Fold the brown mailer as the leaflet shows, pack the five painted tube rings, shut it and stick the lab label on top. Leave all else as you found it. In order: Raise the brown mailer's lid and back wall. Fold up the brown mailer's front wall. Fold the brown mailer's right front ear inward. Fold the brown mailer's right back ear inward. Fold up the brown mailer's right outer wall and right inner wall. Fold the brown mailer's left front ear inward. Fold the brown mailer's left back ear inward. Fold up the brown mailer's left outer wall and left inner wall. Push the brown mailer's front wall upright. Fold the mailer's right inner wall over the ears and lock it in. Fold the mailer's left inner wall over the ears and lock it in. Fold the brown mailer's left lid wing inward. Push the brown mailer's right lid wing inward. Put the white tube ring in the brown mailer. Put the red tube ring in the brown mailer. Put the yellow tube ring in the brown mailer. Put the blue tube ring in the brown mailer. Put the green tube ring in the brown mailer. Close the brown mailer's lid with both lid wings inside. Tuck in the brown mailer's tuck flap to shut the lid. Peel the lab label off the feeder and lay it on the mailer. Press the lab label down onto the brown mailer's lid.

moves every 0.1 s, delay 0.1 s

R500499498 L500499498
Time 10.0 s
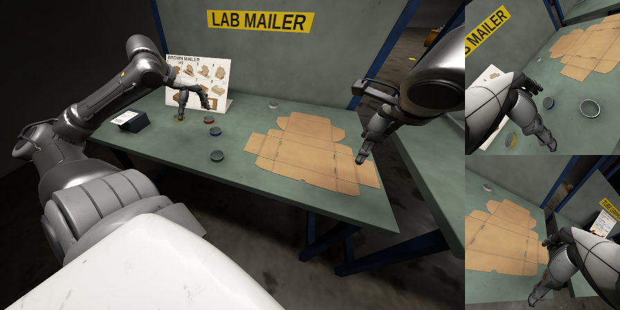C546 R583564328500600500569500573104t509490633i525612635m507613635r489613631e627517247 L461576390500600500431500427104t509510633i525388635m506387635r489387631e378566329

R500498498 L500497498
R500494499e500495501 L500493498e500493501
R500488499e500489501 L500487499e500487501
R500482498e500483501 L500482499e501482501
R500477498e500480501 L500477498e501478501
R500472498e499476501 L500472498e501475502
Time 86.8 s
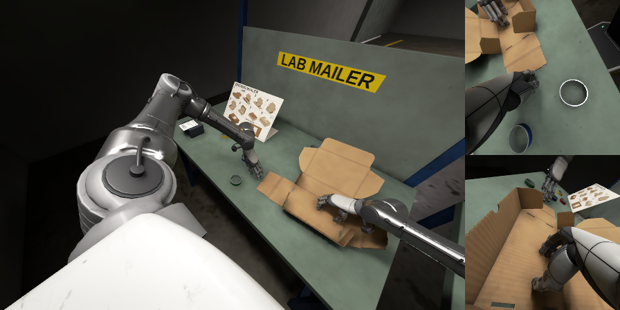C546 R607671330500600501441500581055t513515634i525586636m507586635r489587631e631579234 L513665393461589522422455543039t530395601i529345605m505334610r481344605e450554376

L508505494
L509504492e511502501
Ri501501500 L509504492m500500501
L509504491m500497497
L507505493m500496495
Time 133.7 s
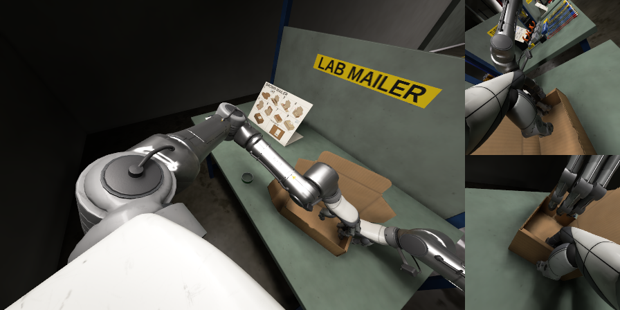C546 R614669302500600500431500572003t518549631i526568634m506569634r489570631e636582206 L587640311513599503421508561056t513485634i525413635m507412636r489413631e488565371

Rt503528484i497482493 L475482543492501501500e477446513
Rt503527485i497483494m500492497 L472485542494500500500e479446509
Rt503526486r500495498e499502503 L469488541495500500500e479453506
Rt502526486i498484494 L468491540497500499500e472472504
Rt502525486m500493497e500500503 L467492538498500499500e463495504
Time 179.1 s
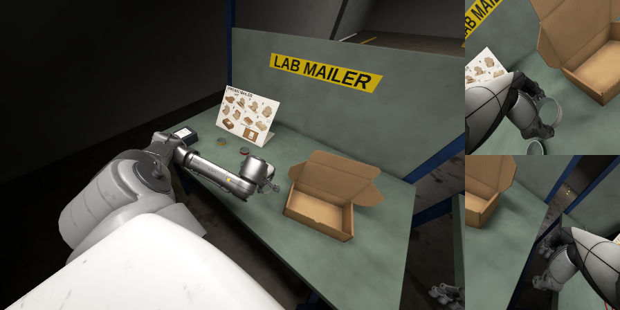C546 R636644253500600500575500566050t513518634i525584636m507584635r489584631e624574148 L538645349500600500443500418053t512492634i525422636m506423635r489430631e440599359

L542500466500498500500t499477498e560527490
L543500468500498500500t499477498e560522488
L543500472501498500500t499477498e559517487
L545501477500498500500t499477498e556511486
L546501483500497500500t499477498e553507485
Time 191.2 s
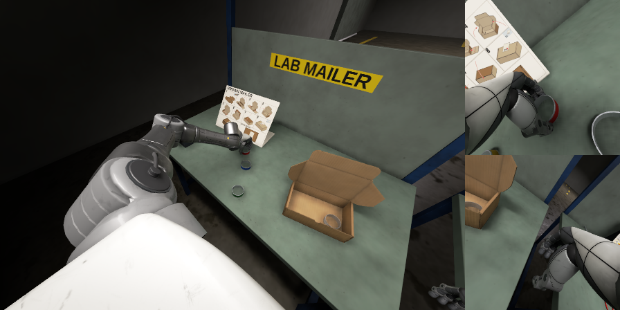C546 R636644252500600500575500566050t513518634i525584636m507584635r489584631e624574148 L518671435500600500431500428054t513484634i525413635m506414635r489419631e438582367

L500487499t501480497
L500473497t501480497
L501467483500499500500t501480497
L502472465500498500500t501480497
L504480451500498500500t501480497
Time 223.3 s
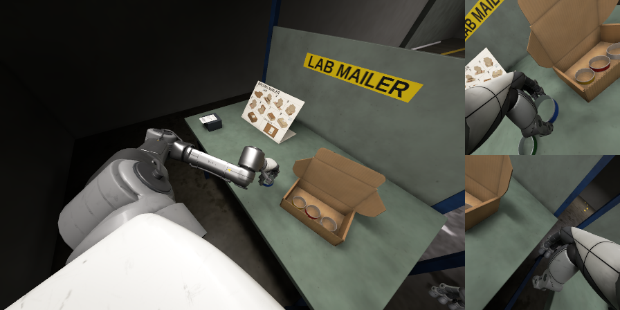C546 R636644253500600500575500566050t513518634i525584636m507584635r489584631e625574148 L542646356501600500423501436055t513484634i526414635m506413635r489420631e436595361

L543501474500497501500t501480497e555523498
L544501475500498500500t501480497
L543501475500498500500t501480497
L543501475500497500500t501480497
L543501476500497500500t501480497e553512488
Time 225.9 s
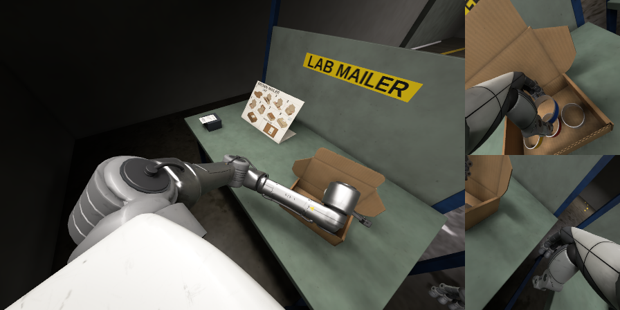C546 R635644253500600500575500566050t513518634i525584636m507584635r489584631e624574148 L596650327500600500431500427055t513484634i525414636m507413635r489420631e497611343

L498531500t501480497e497509493
L498528500t501480497e498507494
L499520500t501480497e499505495
L499512500t501480497e500504496
Lt501480497e500502498
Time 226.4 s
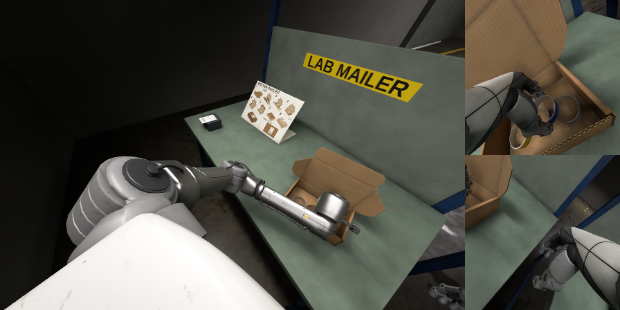C546 R635644253500600500575500566050t513518634i525584636m507584635r489584631e624574148 L596664327500600500431500427055t513484634i525414636m507413635r489420631e495614340

L498500499t501480497
Lt501480497
Lt501480497
Lt501490499i499507499m500504499
Lt500499500i500501500m500501500
Lt500501500i500499500m500499500r500499500
hold
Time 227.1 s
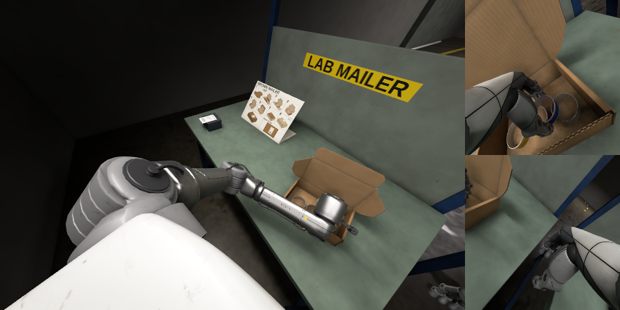C546 R635644253500600500575500566050t513518634i525584636m507584635r489584631e624574148 L596665327500600500431500427057t513486634i526413636m507412636r489420631e495615340

Lt500500499i500499500m500499500r500498500
Lt500501500i500499500m500498500r500498500
Lt499504500i500495500m500495500r500494500
Lt499508500i499492500m500492500r500488500
Lt499509500i499490500m500490500r500484500
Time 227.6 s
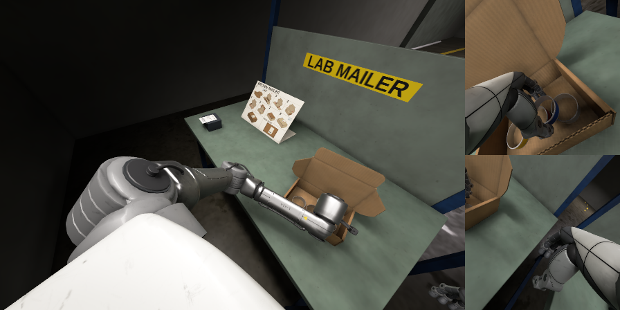C546 R635644253500600500575500566050t513518634i525584636m507584635r489584631e624574148 L596665327500600500431500427067t512491634i525407636m507407636r489412632e495615340

Lt499508500i500492500m500492500r500487500
Lm500496500
hold
hold
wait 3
L499492500
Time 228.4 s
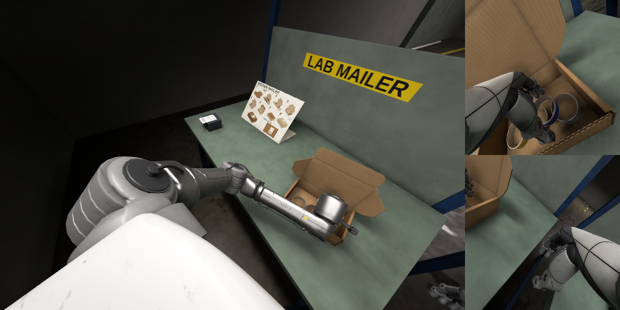C546 R635644253500600500575500566050t513518634i525584636m507584635r489584631e624574148 L596665327500600500431500427083t511499634i525399636m507399636r489399632e495615340

L499478500
L499464500
L498455500e509484511
L498449500e512480513
L499444501e514479512
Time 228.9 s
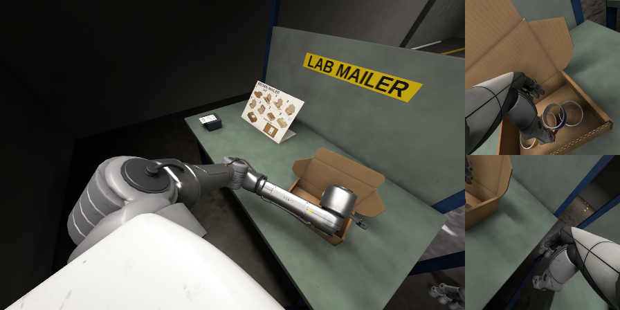C546 R635644253500600500575500566050t513518634i525584636m507584635r489584631e624574148 L596647327500600500431500427083t511499634i525399636m507399636r489399632e498609344

L499442500e516478510
L499442500e517477509
L497443501e516476509
L493443502
L482451507
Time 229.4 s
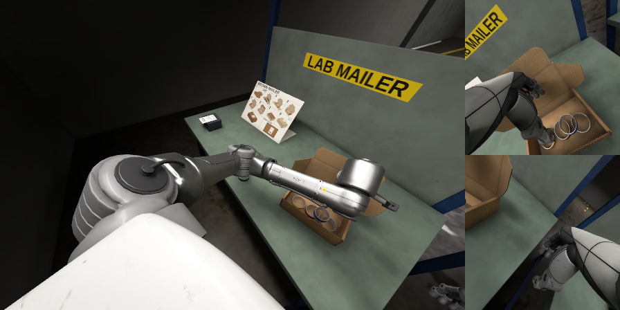C546 R635644253500600500575500566050t513518634i525584636m507584635r489584631e624574148 L595618327501600500432500427083t511499634i525399636m507399636r489399632e504598349

L467464514e484480523
L455478520e465472536
L448489523e452464542
L446497524500501501500e445469536
L447501523e444482524
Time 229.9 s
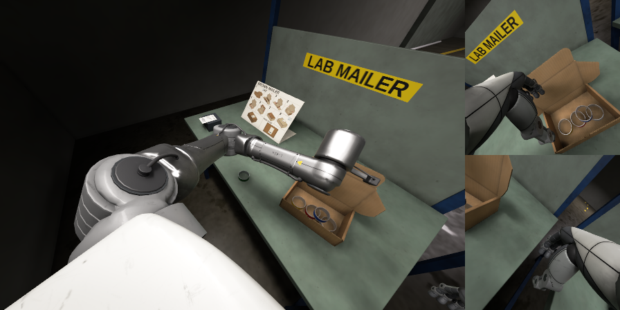C546 R635644253500600501575500566050t513518634i525584636m507584635r489584631e624574148 L574607336501600501431501428083t511499634i525399636m507399636r489399632e486585365

L449505523e441494515
L452510525e440500508
L457518527e440501504
L462525527e443504498
L466530527e447510492
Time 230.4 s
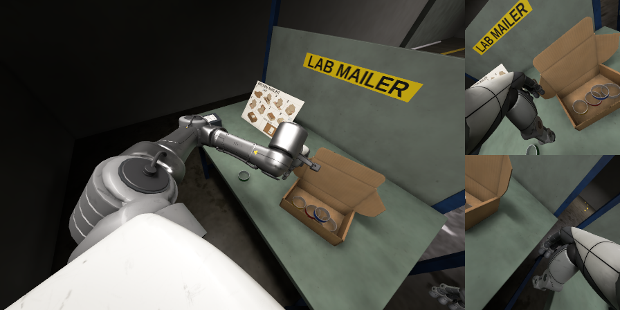C546 R636644253500600501575500566050t513518634i525584636m507584635r489584631e624574148 L552614349500600500431500428083t511499634i525399636m507399636r489399632e455584369

L468531527
L469532527
L470533527
L470533527
L470533527
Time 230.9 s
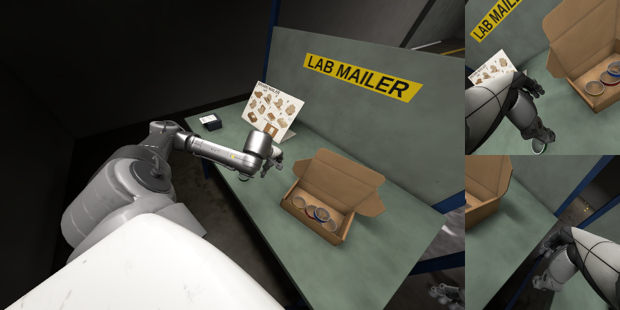C546 R636644253500600501575500566050t513518634i525584636m507584635r489584631e624574148 L536632364500600500431500428083t511499634i525399636m507399636r489399632e431586364

L470532527
L470532526e469494490
L470532526
L471532526
L473530525500500499500
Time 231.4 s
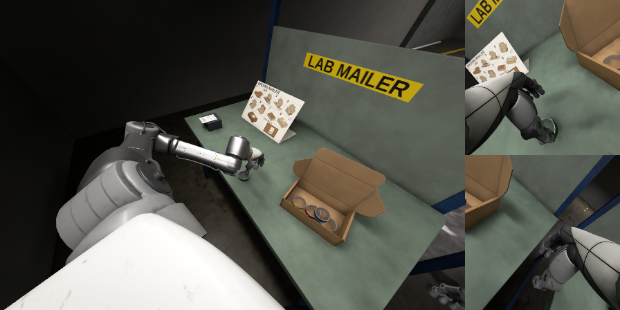C546 R636643253500600500575500566050t513518634i525584636m507584635r489584631e624574148 L521648378499600500430500428083t511499634i525399636m507399636r489399632e416583358

L475527522
L482519515
L491508507
L498501501
hold
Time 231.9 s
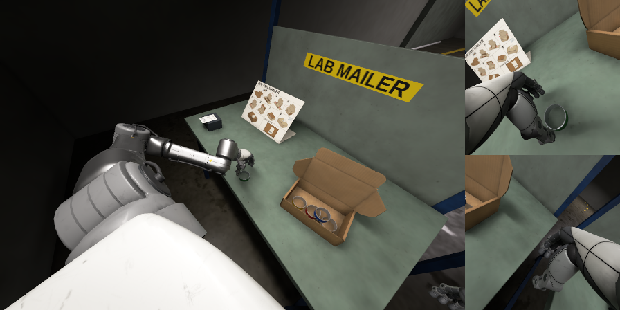C546 R636643253500600500575500566050t513518634i525584636m507584635r489584631e625574148 L514657385500600500430500428083t511499634i525399636m507399636r489399632e411583355

hold
hold
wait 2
L500499498
hold
hold
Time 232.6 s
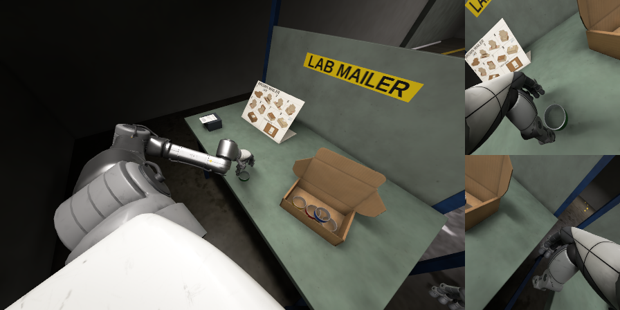C546 R636643253500600500575500566050t513518634i525584636m507584635r489584631e624574148 L514657384500600500430500428083t511499634i525399636m507399636r489399632e411583355

hold
L499508500t501496500i499501499m499503499r500503500
L499517500t501495500i499503499m499505499r500504500
L499523500t501495500i500503500m500505500r500504500
L499523500t501495500i500506500m500505500r500505500
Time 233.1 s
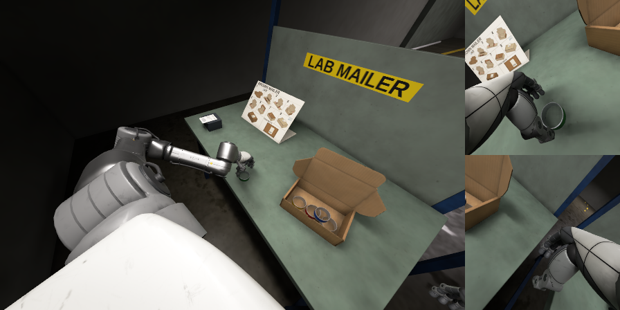C546 R636643253500600500575500566050t513518634i525584636m507584635r489584631e625574148 L514663385500600500430500428075t511494634i525402635m506404635r489403632e412588354

L500522499t501495500i500506500m500505500r500505500e506513496
L500519499t501495500m500505500r500505500
L500511499t501495500i500505500m500505500r500505500
Lt501495500i500505500m500505500r500505500
Lt501495500i500505500m500505500r500505500
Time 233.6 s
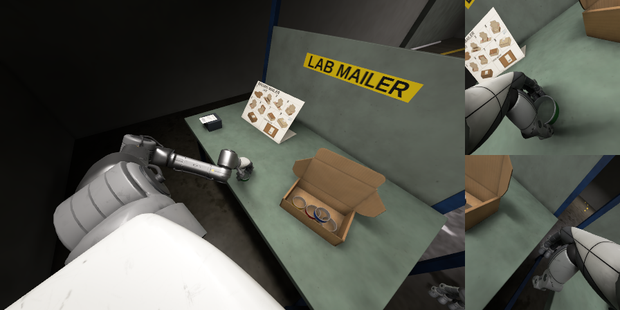C546 R636644253500600500575500566050t513518634i525584636m507584635r489584631e624574148 L514671385500600500430500428060t512487634i525411635m506411635r489411632e413593352

L499499500t500501500i500505500m500505500r500505500
Lt500501500i500505500m500499500r500505500
Lt500494500i500501500m501500500
Lt501484499i500504500m500502500
Lt502477497i499508499m500506499
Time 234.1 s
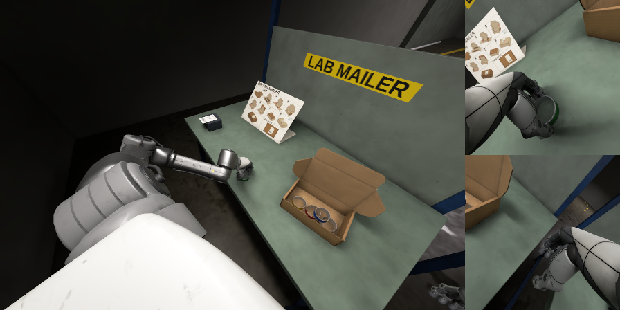C546 R636644253500600500575500566050t513518634i525584636m507584635r489584631e624574148 L514671385500600500430500428057t513486634i525413635m507412635r489417632e413592352

Lt501480497i499511499
Lt501480497i499513498m500509498r500502500
Lt501481497
L499497499t501480497
L499486499t501480497m500508499
L501474497t501480497
L510469490t501480497
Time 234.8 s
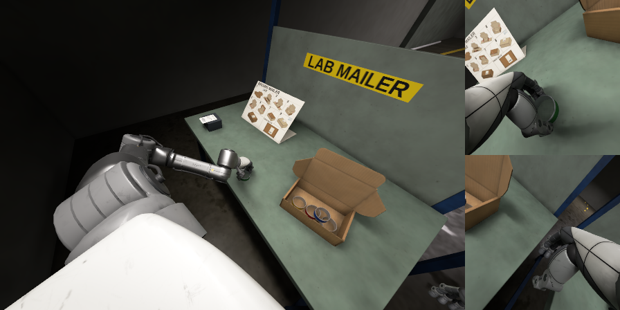C546 R636644253500600500575500566050t513518634i525584636m507584635r489584631e624574148 L514668384500600500430500428055t513484634i525414635m507413635r489419632e412590353

L520470481t501480497
L529476472t501480497
L534482467t501480497
L536486465t501480497e534519506
L536486464t501480497e537519506
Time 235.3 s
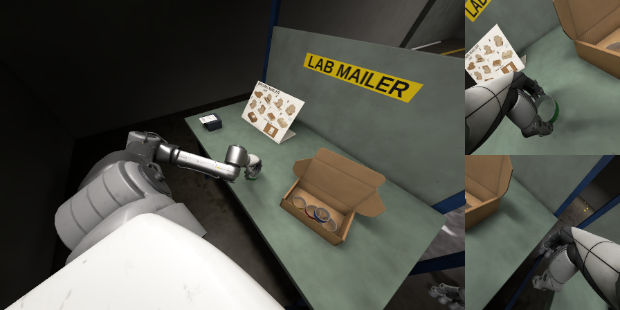C546 R636644253500600500575500566050t513518634i525584636m507584635r489584631e624574148 L527656373500600500431500428055t513484634i525414635m507413635r489419632e423594356

L536486464t501480497e540521504
L536486464t501480497e543521502
L536486465t501480497e546520500
L536487466t501480497e548518498
L537489468t501480497e551516497
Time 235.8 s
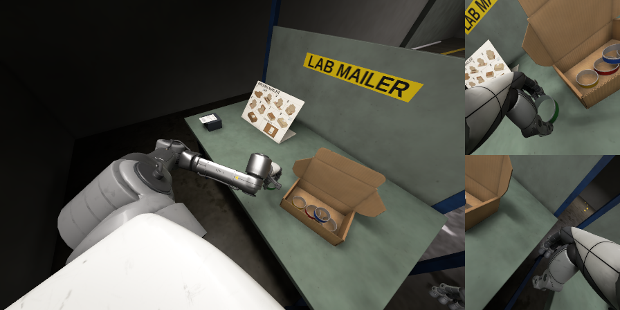C546 R636644253500600500575500566050t513518634i525584636m507584635r489584631e624574148 L546649354500600500431500428055t513484634i525414635m507413635r489419632e444605356

L539492471500499500500t501480497e552514496
L542495476t501480497
L544498481t501480497
L544501486t501480497
L543503489t501480497
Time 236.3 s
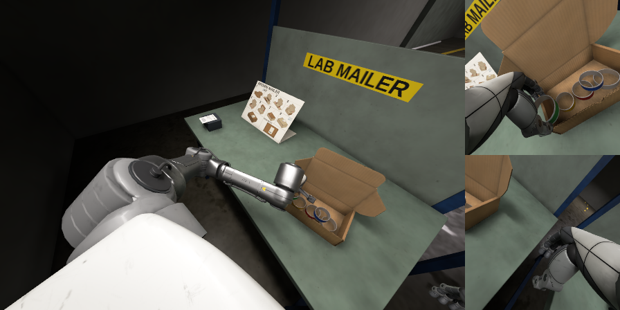C546 R636644253500600500575500566050t513518634i525584636m507584635r489584631e624574148 L568646342500600500431500427055t513484634i525414635m507413635r489419632e470610353

L538503491t501480497e540499492
L531502493t501480497
L518500497t501480497
Lt501480497
Lt501480497
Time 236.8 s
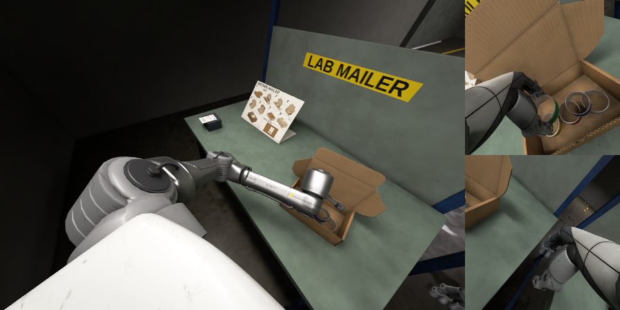C546 R635644253500600500575500566050t513518634i525584636m507584635r489584631e624574148 L584648338500600500431500427055t513484634i525414635m507413635r489419632e483610350

L497499500t501480497
Lt501480497
Lt501480497
Lt501480497
L498500501t501480497
Lt501480497
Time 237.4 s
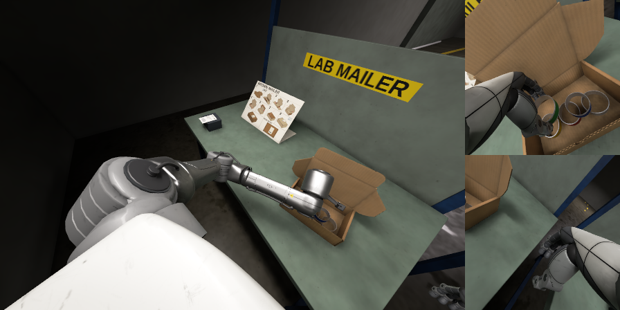C546 R636644253500600500575500566050t513518634i525584636m507584635r489584631e624574148 L584648338500600500431500427055t513484634i525414635m507413635r489419632e483610350

Lt501480497
Lt501480497
Lt501480497
L499506500t501480497
L499519499t501480497
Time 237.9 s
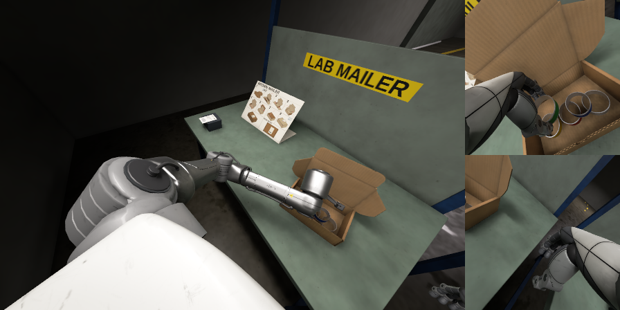C546 R636644253500600500575500566050t513518634i525584636m507584635r489584631e624574148 L584649339500600500431500427055t513484634i525414635m507413635r489419632e483611350

L498529499t501480497
L498531500t501480497
L499527500t501480497e498507493
L499521500t501480497e499504495
L499512500t501480497e500502497
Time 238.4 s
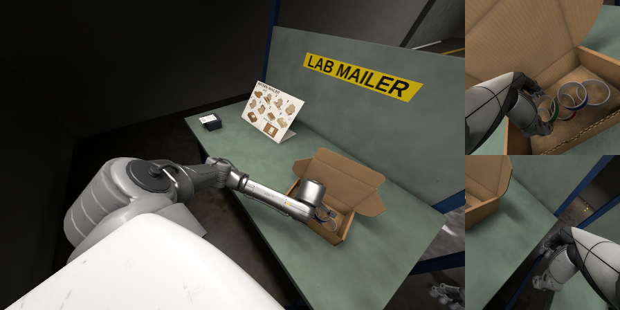C546 R636644253500600500575500566050t513518634i525584636m507584635r489584631e624574148 L584663339500600500431500427055t513484634i525414635m507413635r489419632e481615346

Lt501480497
Lt501480497
L498499500t501480497
Lt501480497
R500499507501500499500 Lt500490499i499506500m500504500
R501499518502499498500 Lt500501500i500501500m500501500
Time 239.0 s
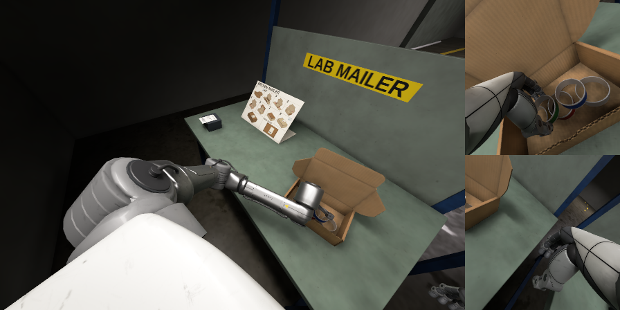C546 R636644253500600501575500566050t513518634i525584636m507584635r489584631e624575149 L584665339500600500431500427055t513484634i525414635m507413635r489419632e480616345

R503499531502498497500 Li500499500m500499500r500499500
R504500540503498496500
R505499545504498496500 Lt500499500i500499500m500499500r500498500
R505499546504498496500 Lt500501500i500499500m500499500r500498500
R505499546505498495500e505521539 L498491500t499505500i500495500m500495500r500494500
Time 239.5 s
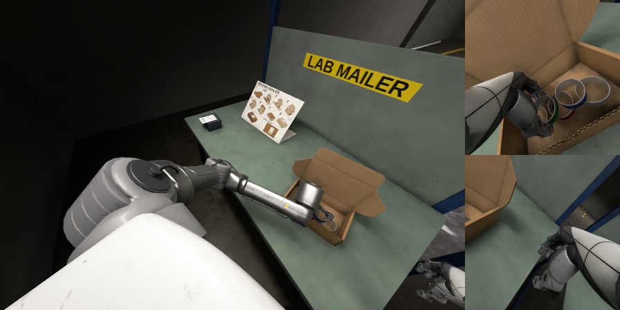C546 R638644269505600505573493568050t513518634i525584636m507584635r489584631e626585161 L584665339500600500431500427059t512487634i525412635m507411636r489418632e480616345

R505499546505498495500e504519539 L499478500t499508500i500493500m500493500r500489500
R505498546505497495500 L498465500t499506500r500489500
R505499546504497495500 L495456501t500502500i499498500m500498500
R505499542504498496500 L486455505501500500500
R504498537504498496500 L471460511501500499500e481485519
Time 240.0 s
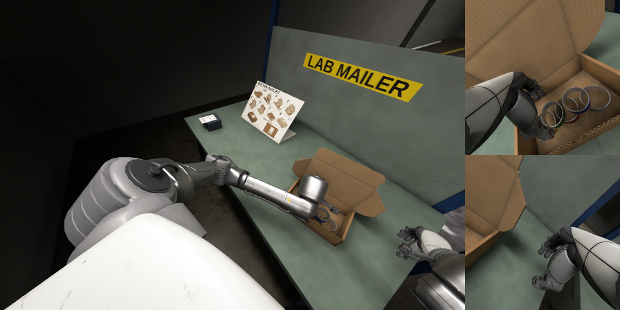C546 R642644296513598513568482571050t513518634i525584636m507584635r489584631e628596184 L583650339501600500431501427072t511493634i525405635m507405636r489405632e480611350

R502498526503499497500 L460464516502500499500e468484521
L455466518502500499500e462484519
R498498502 L455467517502500498500e460484516
L456467516502500498500e460482515
L457467517502500499500e459480514
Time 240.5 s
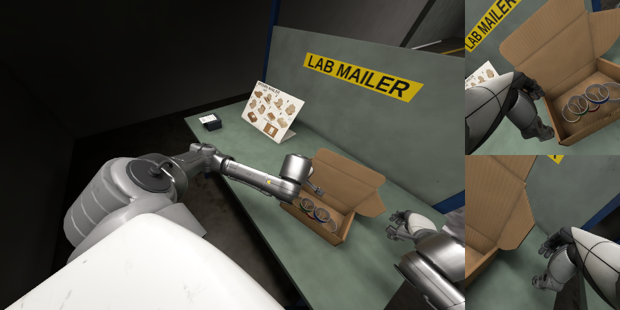C546 R644644305515598516567478571050t513518634i525584636m507584635r489584631e628598189 L563632347505600504432506427072t511493634i524405635m507405636r489405632e461603359

L457468518502500499500e458476513
L457468518502500499500
L456468518502500499500
L463475522502500498500
L476490528503499497500
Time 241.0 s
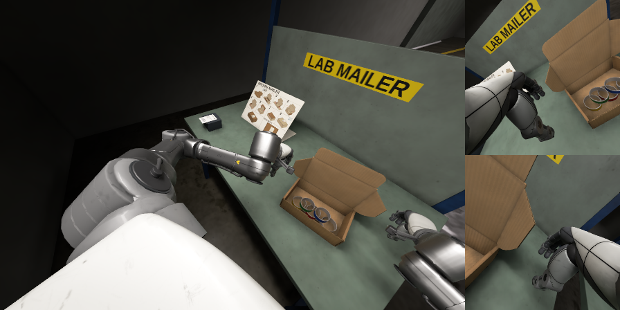C546 R644644305515598516567478571050t513518634i525584636m507584635r489584631e628598189 L541615357508599508432511428072t511493634i524405635m507405636r489405632e437590363

L495509530503499498500
L514526528503500498500
L526534525503500498500
L529537522503500498500e519521494
L529537521503500497500e521520494
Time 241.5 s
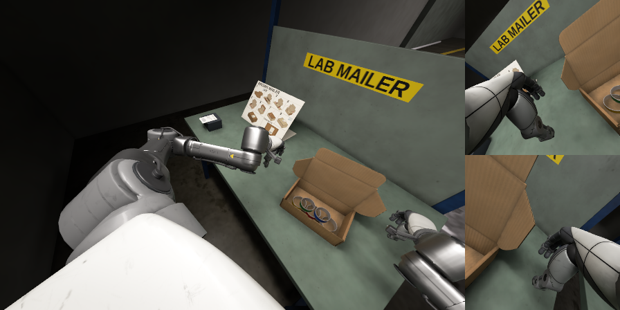C546 R644644305515598516567478571050t513518634i525584636m507584635r489584631e628598189 L545625371511599512432517428072t511493634i524405635m507405636r489405632e436595360

L529538521503500497500
L527535520502500497500
L524530518502500497500
L517521513
L508510505
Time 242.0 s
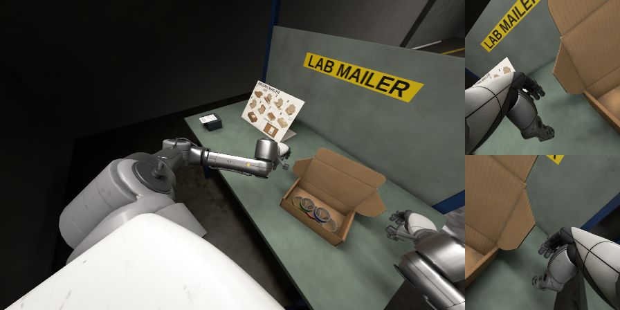C546 R644644304515598516567478571050t513518634i525584636m507584635r489584631e628598189 L559642382514598515433521429072t511493634i524405635m507405636r489405632e446603357

hold
hold
hold
L500500499
L500500499501500500500
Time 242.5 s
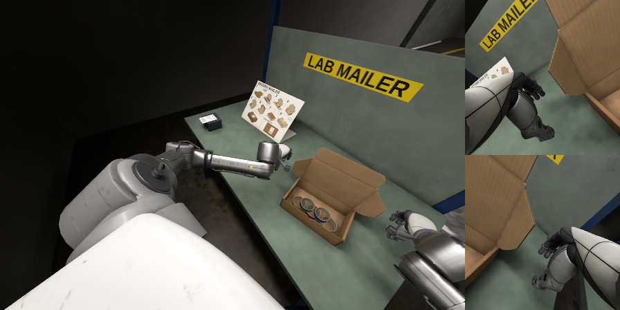C546 R644644304515598516567478571050t513518634i525584636m507584635r489584631e628598189 L560644383515598516433522429072t511493634i524405635m507405636r489405632e446604357

L501500499
hold
hold
hold
Lt501497500i501496500
Lt504475502i501483497m500489501r500495500
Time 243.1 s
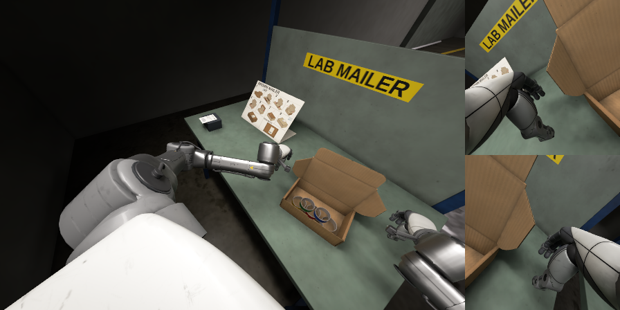C546 R644644305515598516567478571050t513518634i525584636m507584635r489584631e628598189 L560644383515597517433523429072t512493634i525404635m507405636r489405632e447605357

Lt510444495i503459485m499466498r498482499
Lt515422478i503455479m499444484r496463492
Lt515429467i502466479m498450479r493449477
Lt509458474m499471482r494462477
Lt504484487i501491492m499488490
